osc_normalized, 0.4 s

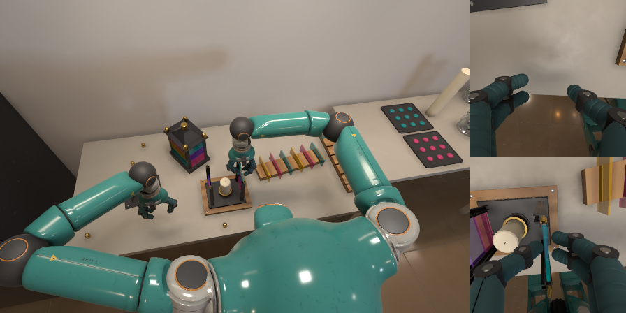R 411 -3 149, -1 -6 -100, -9 -99 6, 10, tips 0 -14 145, 12 13 146, -12 12 146. L 340 312 123, 0 1 -100, -9 -100 -1, 46, tips 0 32 145, 12 -31 147, -12 -31 147. Base. Camera -83 189 953, 57 -19 -80, -27 -96 3

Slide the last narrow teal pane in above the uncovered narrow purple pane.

[-0.002, 0.005, 0.037, 0.000, 0.000, 0.000, 0.76, 0.000, 0.000, 0.000, 0.000, 0.000, 0.000, 0.000, 0.006, 0.004, 0.000, 0.000, 0.000, 0.000, 0.000, 0.000, 0.27, 0.000, 0.000, 0.000, 0.000, 0.000, 0.000, 0.000, 0.000, 0.000, 0.000, 0.000, 0.000]
